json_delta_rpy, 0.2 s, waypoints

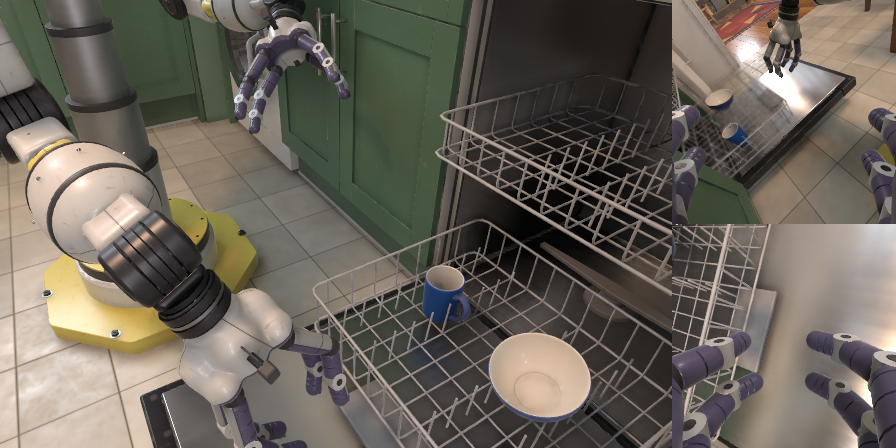R 592 -544 98, 48 5 -88, -52 -79 -33, 67, tips 29 -52 234, 29 40 234, -29 40 234, -29 -41 234. L 435 56 350, 25 -85 -46, -92 -6 -39, 202, tips 29 117 235, 29 -117 234, -29 -117 234, -29 117 234. Camera 713 -929 736, -14 80 -58, 98 17 -1

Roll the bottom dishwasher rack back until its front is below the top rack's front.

{"right": {"position": {"x": 22.1, "y": 6.6, "z": -25.6}, "rotation": {"roll": 3.2, "pitch": 4.3, "yaw": -3.9}, "grip": 0.23, "thumb": {"thumb_x": 0.0, "thumb_y": 12.0, "thumb_z": 0.0}, "index": {"index_x": 0.0, "index_y": -12.0, "index_z": 0.0}, "middle": {"middle_x": 0.0, "middle_y": -12.0, "middle_z": 0.0}, "ring": {"ring_x": 0.0, "ring_y": 12.0, "ring_z": 0.0}}, "left": {"position": {"x": -0.1, "y": 0.1, "z": 0.1}, "rotation": {"roll": -0.1, "pitch": 0.0, "yaw": -0.1}}}
